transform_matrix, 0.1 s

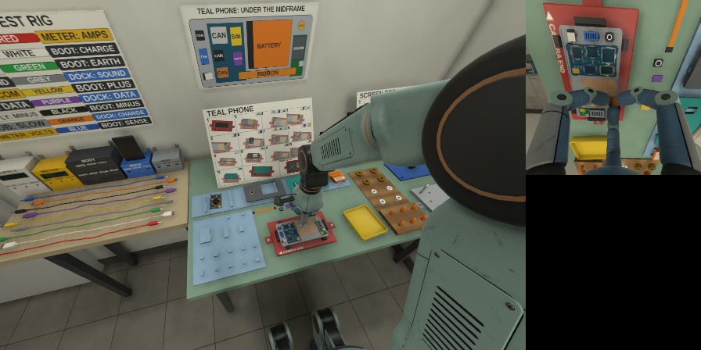R 366 -20 847, 0 -1 -100, 89 -46 1, 13, tips 0 -14 133, 13 7 132, -13 7 133. Base. Head -14 46. Camera 62 190 1396, 68 -17 -72, -25 -97 0
matrix: 0.460 0.888 0.002 0.366 0.888 -0.460 -0.008 -0.020 -0.006 0.005 -1.000 0.847; gripper: 0.013; thumb: 0.000 -0.014 0.133; index: 0.013 0.007 0.132; middle: -0.013 0.007 0.133
base: 0.000 0.000 0.000
head: -0.248 0.798

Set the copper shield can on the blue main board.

matrix: 0.447 0.894 -0.005 0.334 0.894 -0.447 -0.004 0.016 -0.006 -0.003 -1.000 0.846; gripper: 0.000; thumb: 0.000 -0.008 0.128; index: 0.005 0.003 0.127; middle: -0.004 0.002 0.127
